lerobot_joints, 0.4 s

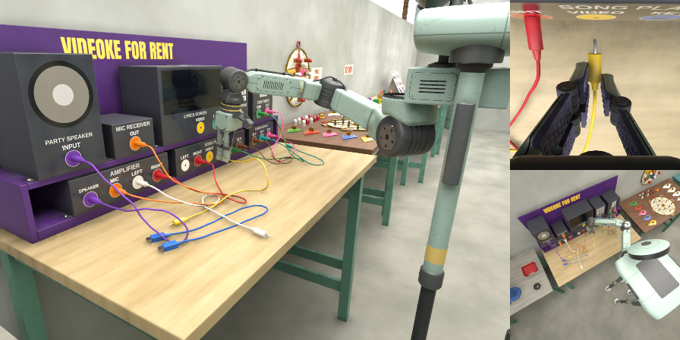R joints 42 102 -80 101 96 -93 60, 752 87 69, 15 1 -99, 0 -100 -1, 13. Torso joints 561. Base. Camera 102 976 369, 49 -82 -31, -86 -52 1
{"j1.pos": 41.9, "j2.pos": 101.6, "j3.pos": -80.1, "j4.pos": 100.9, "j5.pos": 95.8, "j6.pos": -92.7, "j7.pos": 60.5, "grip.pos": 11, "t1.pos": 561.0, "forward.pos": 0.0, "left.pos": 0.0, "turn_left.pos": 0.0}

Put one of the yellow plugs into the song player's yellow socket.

{"j1.pos": 40.1, "j2.pos": 101.4, "j3.pos": -80.6, "j4.pos": 97.0, "j5.pos": 95.2, "j6.pos": -93.1, "j7.pos": 58.5, "grip.pos": 0, "t1.pos": 561.0, "forward.pos": 0.0, "left.pos": 0.0, "turn_left.pos": 0.0}
